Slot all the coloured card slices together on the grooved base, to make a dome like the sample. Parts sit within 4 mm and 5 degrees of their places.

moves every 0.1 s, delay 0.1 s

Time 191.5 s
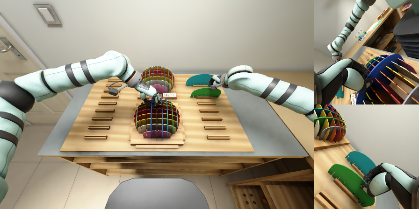C552 R578607362500599512501488599000t515536602i518545602m505546601e624558275 L499594324509599495402510518000t515463601i519453603m505455601e409554297 E500545

hold
Lt498505501i500496500m500494501
L500498499t498508501i499496500m500495501
Lt497510502i499496500m500495501
Lt498506501i499495500m500495502
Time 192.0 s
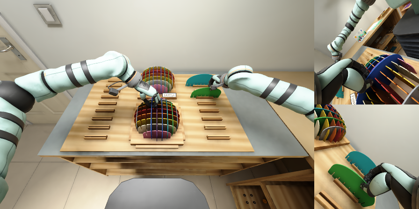C552 R578607362500599512501488599000t515536602i518545602m505546601e624558275 L499594324509599495402510518003t514467602i518451603m505452602e409554297 E500545

Lt499502501i500499501m499497502
Li500503500m499500501
Lt500499501i500504500m499501501
Lt500500501i500503500m499501501
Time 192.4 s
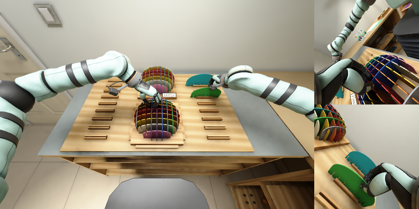C552 R578607362500599512501488599000t515536602i518545602m505546601e624558275 L499594324509600495402510518012t513472603i518448603m504448604e409554297 E500545

hold
Li500500501m500500501
hold
Li500499501
R500496499 L499497499i500498501
R500488499 L499489499
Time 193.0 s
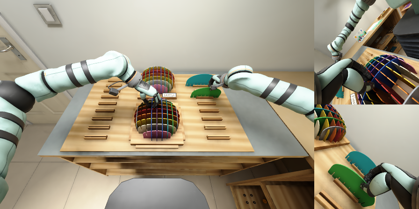C552 R578607362500599512501488599000t515536602i518545602m505546601e624558275 L499594324509599495402510518010t513473604i518450604m504449605e409554297 E500545

R499478498 L498480499500499500500
R499464498 L494471499500494500500e493479497
R499453498500499501500 L487466499501488500500
R495444497500496501500 L475474500501481500500
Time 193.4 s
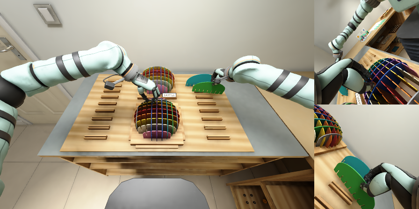C552 R578595362500599512501488599000t515536602i518546602m505544600e625554275 L497585324509600496401509512011t513472604i518449605m504449605e407549297 E500545

R489441494500492500500 L466487502500475500500
R472452488500483500500 L464496502500472500500
R457468482500476501500 L465500502501472500500
R450484478499472501500 L467501502501472500500
